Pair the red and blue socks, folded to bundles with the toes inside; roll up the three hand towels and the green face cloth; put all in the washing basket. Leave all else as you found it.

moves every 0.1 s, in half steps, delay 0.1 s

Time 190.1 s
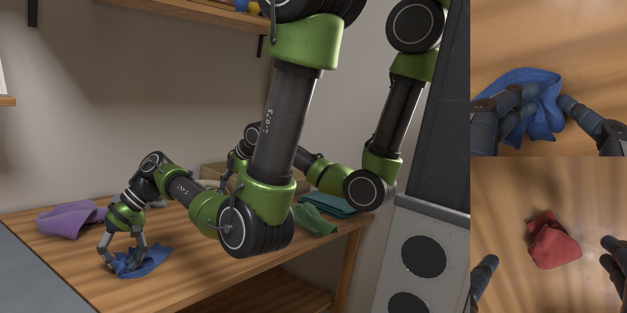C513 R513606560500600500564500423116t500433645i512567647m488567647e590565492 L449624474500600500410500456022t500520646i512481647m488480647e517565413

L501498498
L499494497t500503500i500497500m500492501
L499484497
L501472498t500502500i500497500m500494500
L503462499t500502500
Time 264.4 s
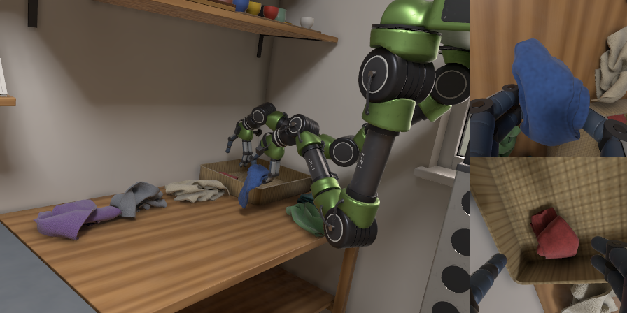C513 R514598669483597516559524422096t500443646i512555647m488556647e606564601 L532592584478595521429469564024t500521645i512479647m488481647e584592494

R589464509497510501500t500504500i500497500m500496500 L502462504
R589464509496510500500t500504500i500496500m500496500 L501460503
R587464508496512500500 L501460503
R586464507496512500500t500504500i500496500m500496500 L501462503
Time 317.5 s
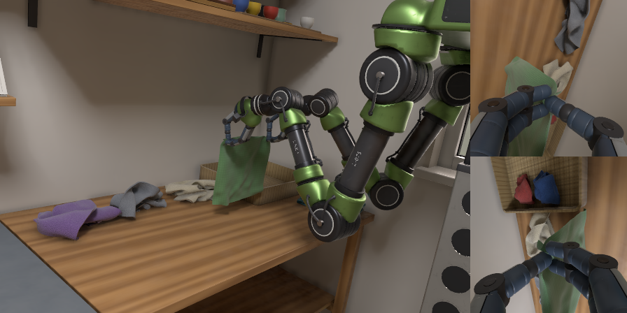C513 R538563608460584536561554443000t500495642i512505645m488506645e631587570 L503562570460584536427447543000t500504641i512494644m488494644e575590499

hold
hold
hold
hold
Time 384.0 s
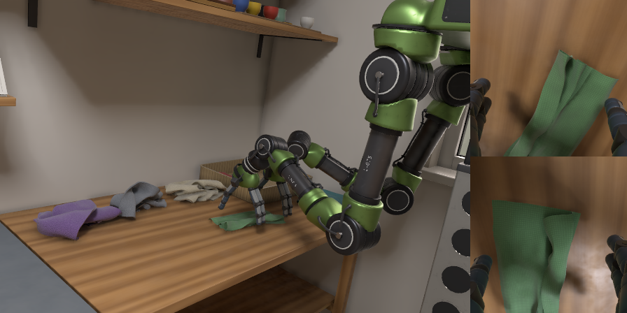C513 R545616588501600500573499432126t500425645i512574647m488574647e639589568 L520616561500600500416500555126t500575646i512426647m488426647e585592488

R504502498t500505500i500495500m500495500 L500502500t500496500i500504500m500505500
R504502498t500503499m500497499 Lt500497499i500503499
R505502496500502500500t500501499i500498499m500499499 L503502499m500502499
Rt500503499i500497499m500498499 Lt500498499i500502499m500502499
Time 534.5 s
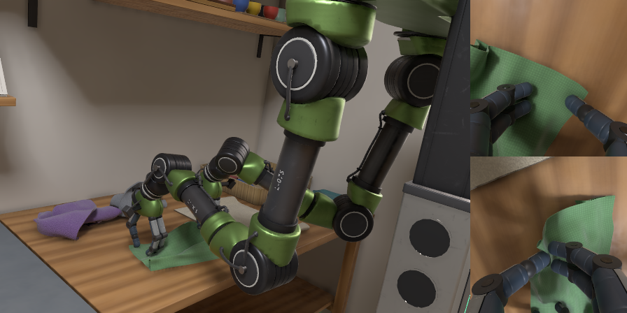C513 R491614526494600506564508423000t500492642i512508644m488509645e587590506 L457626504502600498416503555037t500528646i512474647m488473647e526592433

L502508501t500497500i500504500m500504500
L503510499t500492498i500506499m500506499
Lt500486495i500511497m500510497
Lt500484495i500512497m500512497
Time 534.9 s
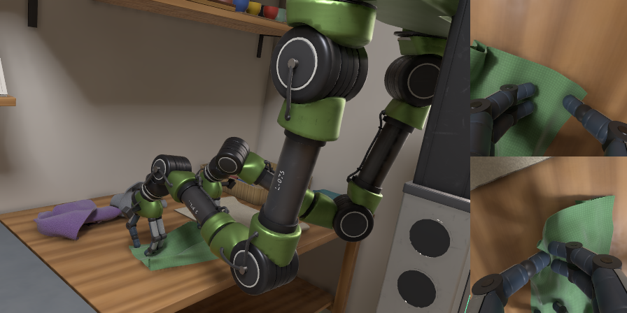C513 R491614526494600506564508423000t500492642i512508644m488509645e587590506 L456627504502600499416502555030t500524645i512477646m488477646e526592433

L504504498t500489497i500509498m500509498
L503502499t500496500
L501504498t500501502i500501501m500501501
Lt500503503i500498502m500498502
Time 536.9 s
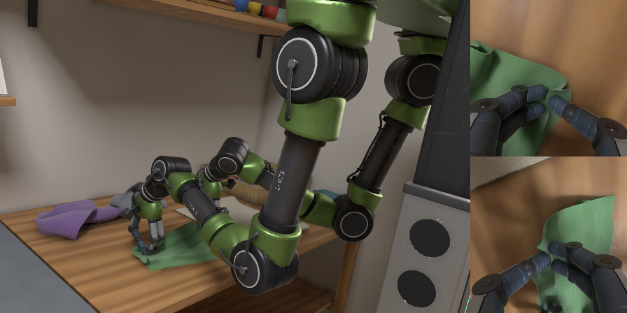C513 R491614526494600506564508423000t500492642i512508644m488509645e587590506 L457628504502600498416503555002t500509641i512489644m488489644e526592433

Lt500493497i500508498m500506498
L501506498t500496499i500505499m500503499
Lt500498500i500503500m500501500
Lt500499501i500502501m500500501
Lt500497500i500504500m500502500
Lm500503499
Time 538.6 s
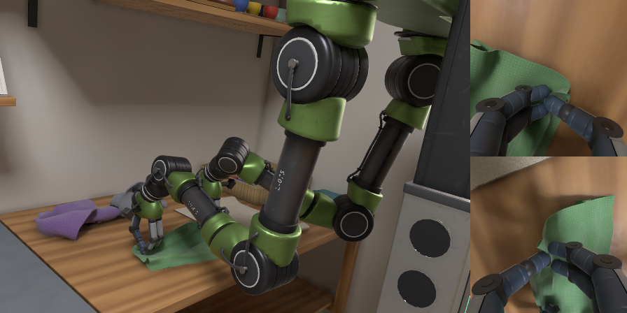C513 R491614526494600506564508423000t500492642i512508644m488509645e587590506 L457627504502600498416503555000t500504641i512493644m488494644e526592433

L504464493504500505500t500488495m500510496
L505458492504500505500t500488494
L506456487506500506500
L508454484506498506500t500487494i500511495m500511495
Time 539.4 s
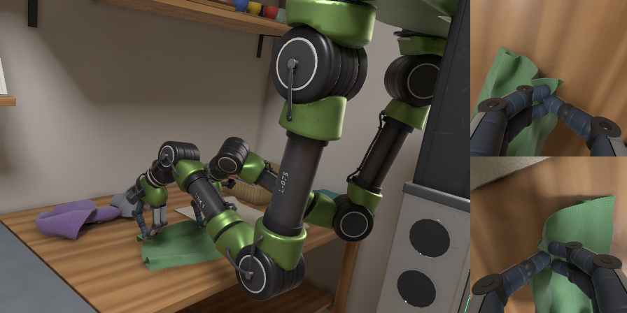C513 R491614526494600506564508423000t500492642i512508644m488509645e587590506 L458614500496600504416494554000t500504642i512494645m488494645e529592430

hold
hold
hold
hold
R501472503506498506500 L502472501506500506500
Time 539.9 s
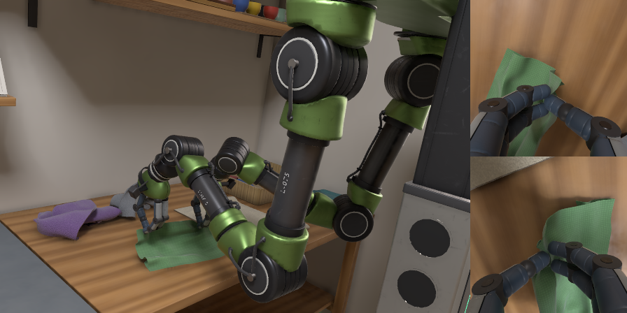C513 R491614526494600506564508423000t500492642i512508644m488509645e587590506 L458610499494600505416492554000t500504642i512494645m488494645e530592429

R498446506511498512500 L503446502512500510500
R496426510514496516500 L505428503515498514500
R496420510514496516500 L505424503515498514500
R494420513515496514500 L503424507514498516500
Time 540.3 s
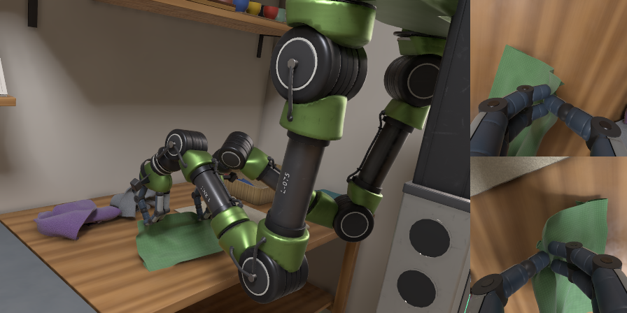C513 R491609527490599509564514424000t500492642i512508644m488509645e587590506 L458605499490599509417487554000t500504642i512494645m488494645e531592428

R492422516515496514500 L500426512515498517500
R491426525515496514500 L497428519514498516500
R490428531515496514500 L495432527513500513500
R489430540513496513500 L494432536513500513500i500513494
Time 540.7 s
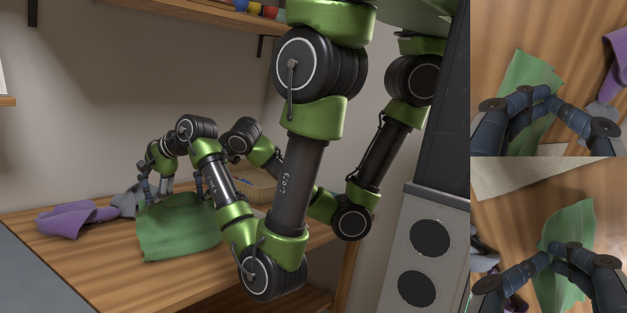C513 R489594530480596518564527428000t500492642i512508644m488509644e585590506 L458590501479596519418473550000t500504642i512494645m488494645e530592429

R487432546513496513500 L492434540513498513500
R488434549513496513500 L492434542511498512500
R486434548514496511500 L491436544511498512500
R486436548514496511500 L489438543513500513500
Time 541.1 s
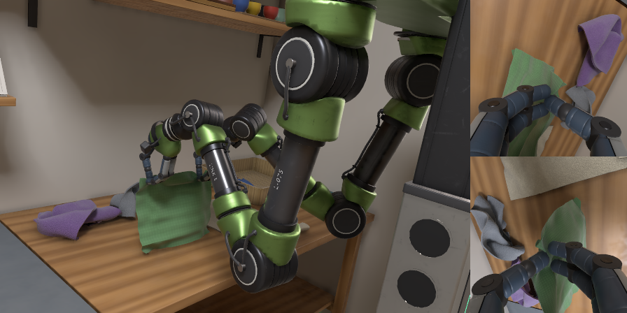C513 R486582538472593525563538432000t500492642i512508644m488509644e582589507 L456579508472593525420463548000t500504642i512494645m488494645e526591435

R483440549514496511500 L488442545513500513500
R481448552511496512500 L485450547511498512500
R480458554509498508500 L482458550509498508500
R476466556507498507500 L480468554507498507500
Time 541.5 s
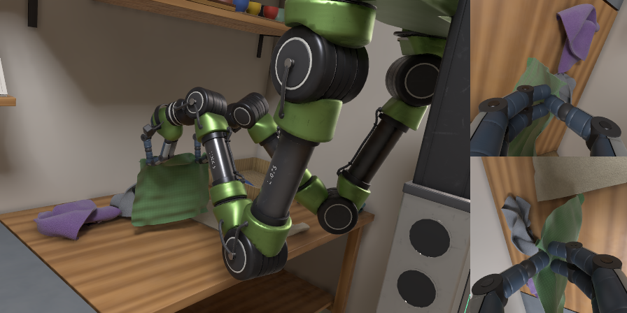C513 R483572547465588531562547437000t500492642i512508644m488509644e578587510 L454569516466588532423454544000t500504642i512494645m488494645e521590442

R474472557508496505500 L477472554507498507500
R473474558510496506500 L476474553507498507500
R476476553507496507500 L478474550507498507500
R484482537506498506500 L488482535506500506500
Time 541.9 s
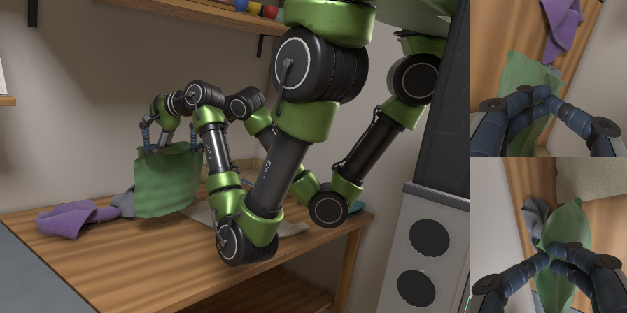C513 R478566557462585535562552441000t500492643i512508644m488509644e573585513 L449564526462585535424449541000t500504642i512494645m488494645e517587450

L494490517
L500496504
hold
hold
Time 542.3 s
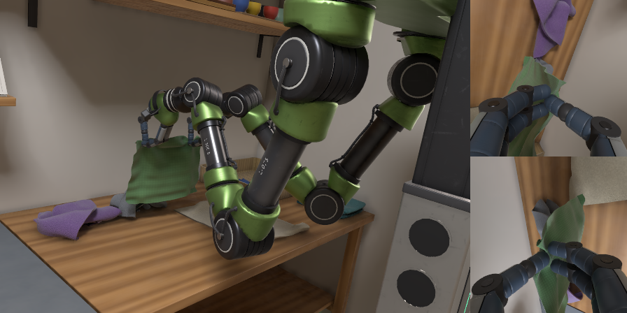C513 R476564562459584536561555442000t500492643i512508644m488509644e572584515 L447562530460584537425447540000t500504642i512494645m488494645e516586452

hold
hold
hold
B500499500
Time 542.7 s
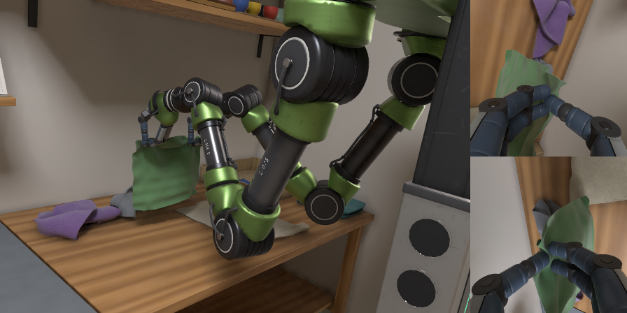C513 R476564562459584537561555443000t500492643i512508644m488509644e572584515 L447562530459584537426446540000t500504642i512494645m488494645e516586452

B500493500
B500482500
B500469500
B500458500
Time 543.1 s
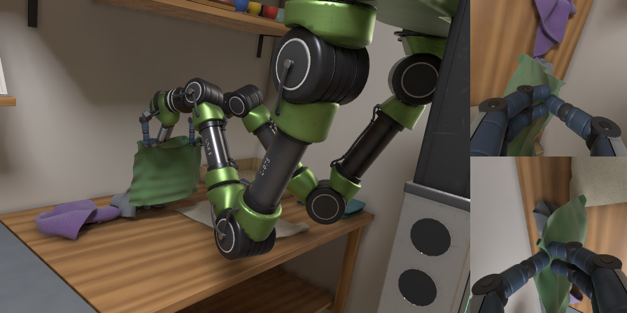C513 R477564563460584537561555443000t500492643i512508644m488509644e574584518 L449562532460584537425446539000t500504642i512494645m488494645e518586455

B500449500
B500442501
B500438501
B500438500
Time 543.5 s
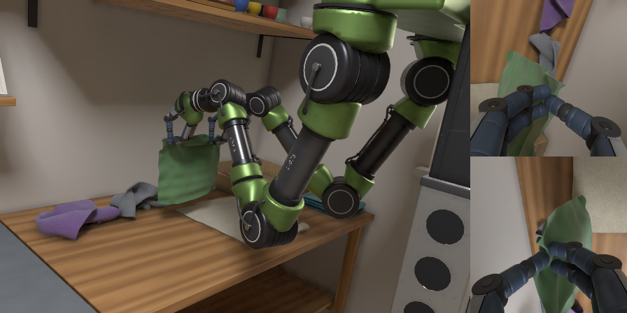C513 R490564578459584537561555443000t500492643i512508644m488509644e589585534 L462562546459584537426446540000t500504642i512494645m488494645e533586471

B501440500
B501445500
B500453500
B500463500
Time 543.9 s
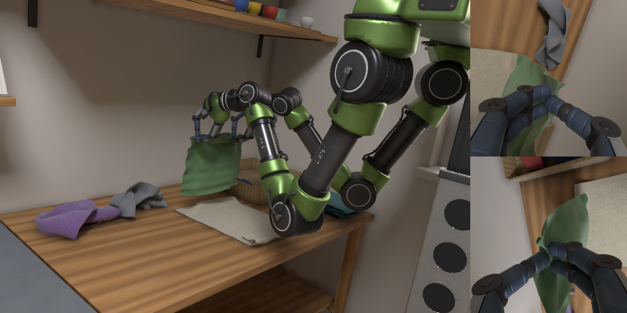C513 R510564600459584536561555443000t500492643i512508644m488509644e606584553 L482562569459584537426446540000t500504642i512494645m488494645e550586490

L498498492501500498500 B500474501
B500487501
hold
hold
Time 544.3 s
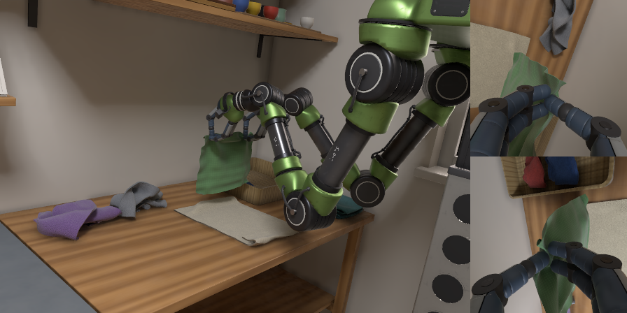C513 R519564609459584536561555443000t500492643i512508644m488509644e614584562 L490561578459584537425447540000t500504642i512494645m488494645e558586499

hold
hold
hold
hold
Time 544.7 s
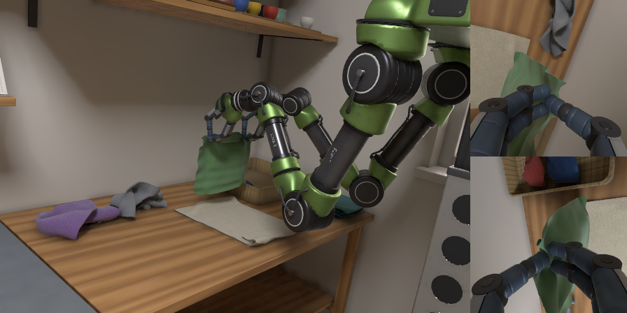C513 R517564608459584537561555443000t500492643i512508644m488509644e614584562 L489562576460584537425447539000t500504642i512494645m488494645e558586499

hold
hold
hold
hold
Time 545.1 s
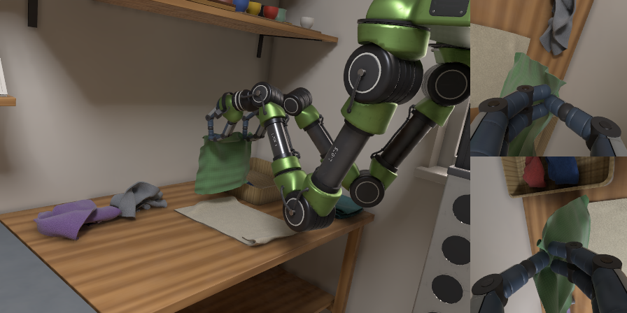C513 R518564608459584536561555443000t500492643i512508644m488509644e614584562 L489562577460584537425447539000t500504642i512494645m488494645e558586499

hold
hold
hold
R482506517 L482510517
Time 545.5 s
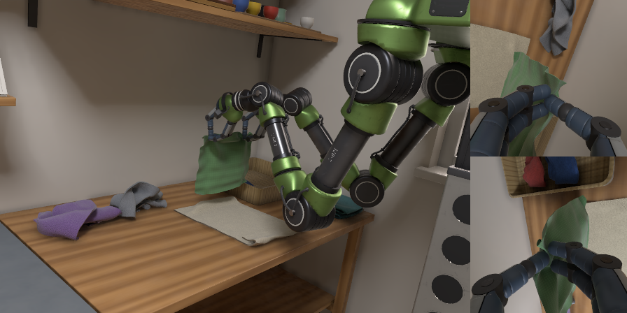C513 R518564608459584536561555443000t500492643i512508644m488509644e614584562 L489562577460584537425447539000t500504642i512494645m488494645e558586499

R464514539 L464520539
R450520553 L448528552
R447520557 L446530556
R453522551 L452530550499500502500
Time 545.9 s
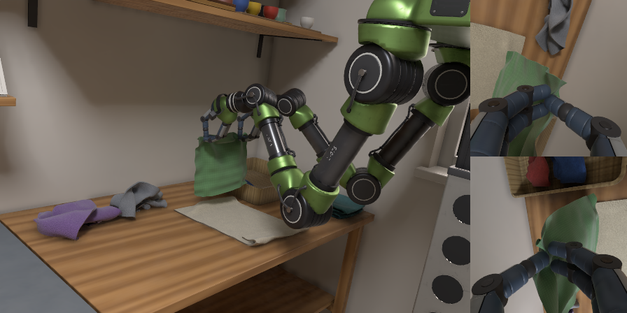C513 R513566613459584536561555443000t500492643i512508644m488509644e611583564 L484564582460584537425447539000t500504642i512494645m488494645e556585502

R463522540500500500500 L463530540
R484526518498500499500 L483530520498500499500
R506530499497500498500 L506534499498500496500
R523534482496500495500 L523536482496500495500
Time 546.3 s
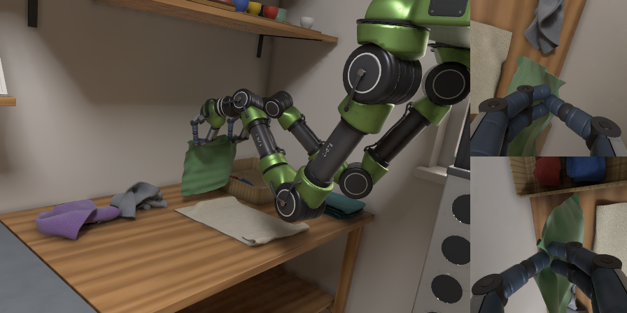C513 R505571621460584536562554442000t500492643i512508644m488509644e607580567 L477570590460584536425447540000t500504642i512494645m488494645e553583505

R535534470494500494500 L535536470496500495500
R539536465494500494500 L540536464494500494500
R541538465494500494500 L541538462494500494500
R540536464494500494500 L541536465494500494500
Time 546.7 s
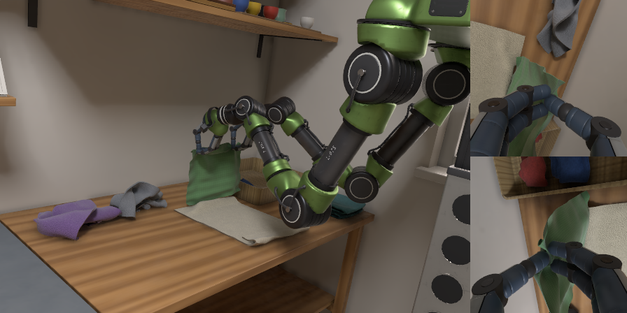C513 R510577617462587533563550441000t500492643i512508644m488509644e612583565 L482577585463586534423451541000t500504642i512494645m488494645e557585500

R540536464493500493500 L540536466493500493500
R539534465494500491500 L538532467493500493500
R537530469494500491500 L537532469491500492500
R535528470494500491500 L534530469492500490500
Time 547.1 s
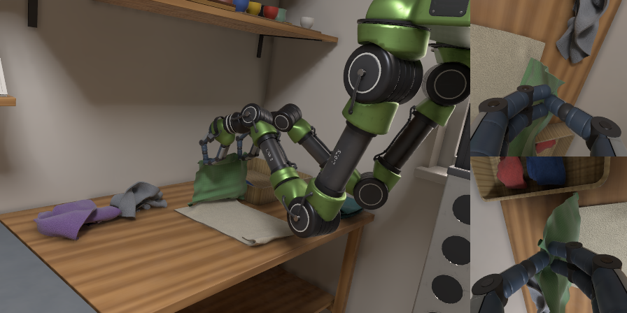C513 R517583611466589530565545439000t500492643i512508644m488509644e618586562 L488583579466589530421456543000t500504642i512494645m488494645e561588494

R534530469491500492500 L534530469492500490500
R534534469489502491500 L534532469492502490500
R534540469490502489500 L534538469489502491500
R534544469490502489500 L534544469489502491500
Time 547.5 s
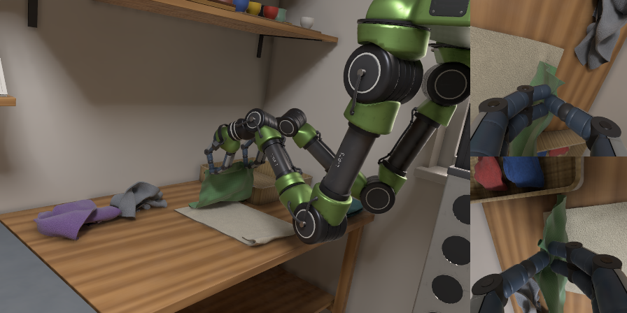C513 R523589606471592526567539437000t500492643i512508644m488509644e623588560 L494589574471592526419462545000t500504642i512494645m488494645e564590490

R534544469490502489500 L535546470490502489500
R537546469490502489500 L537546469490502489500
R537546469490502489500 L537546469490504489500
R537548469490502489500 L537546469489504491500
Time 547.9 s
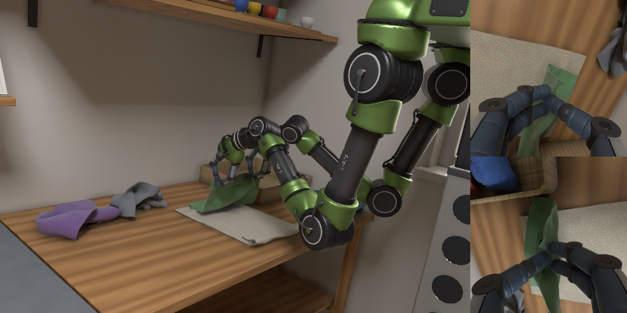C513 R528597600477595521568531434000t500492642i512508644m488509644e628589558 L500597569477595521418470548000t500504642i512494645m488494645e568591485

R534546469489502491500 L537546469489504491500
R535548468489502488500 L534546469489502491500
R537546469489502488500 L535548468489502488500
R537546469490502489500 L535548468489502488500
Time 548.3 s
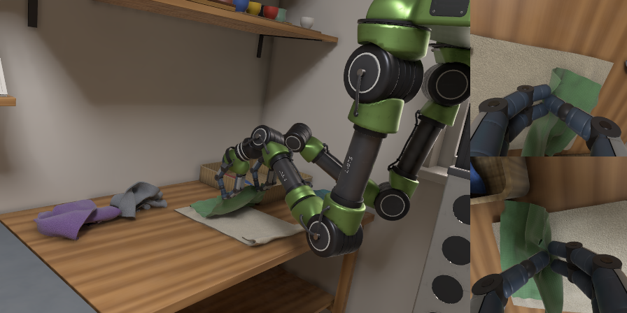C513 R535605595483597515569522432000t500492642i512508644m488509644e633591557 L506605563483597515417477552000t500504642i512494645m488494645e571592480

R533544471489502491500 L534546469490502489500
R523532479 L525530480
hold
R505504496
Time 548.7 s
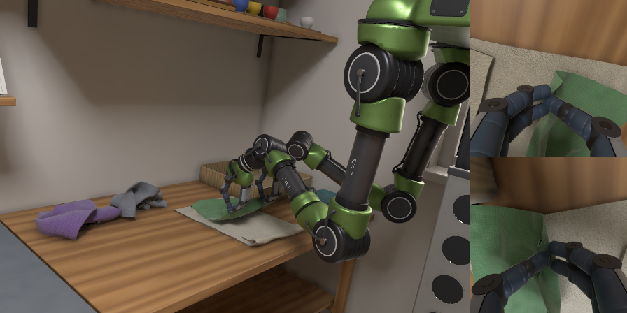C513 R540613590489599509570514430000t500492642i512508644m488509644e637592555 L512613558489599510417486554000t500504642i512494645m488494645e574592475

L501500498
hold
hold
hold
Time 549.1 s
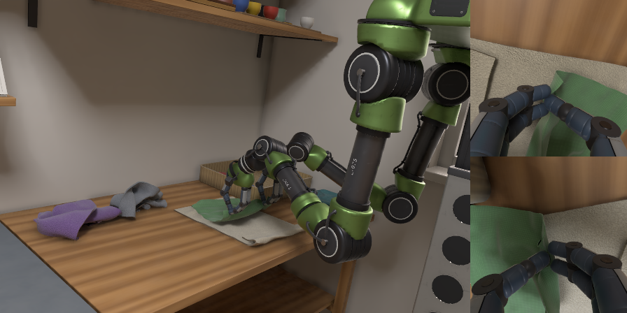C513 R541614589489599509570514429000t500492642i512508644m488509644e638592555 L512614558489599509417486554000t500504642i512494645m488494645e574592475

hold
R501498498 L499498497
R499498497
hold
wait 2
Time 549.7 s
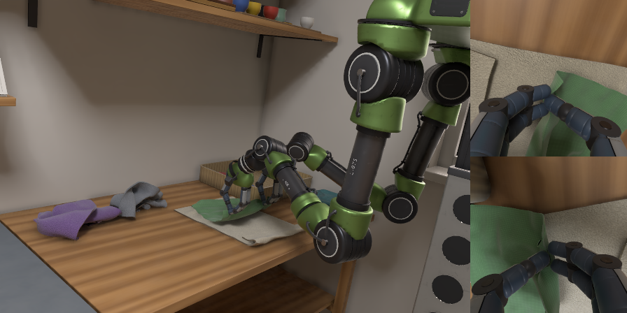C513 R540614589489599509570514430000t500492642i512508644m488509644e638592555 L512614558489599509417486554000t500504642i512494645m488494645e574592475

hold
R494502506495498492500 L494502506493502493500
R487506513488498485500 L487506513485502486500
R481508519482500479500 L481510519481502481500
R480512520481500478500 L479512522481500478500
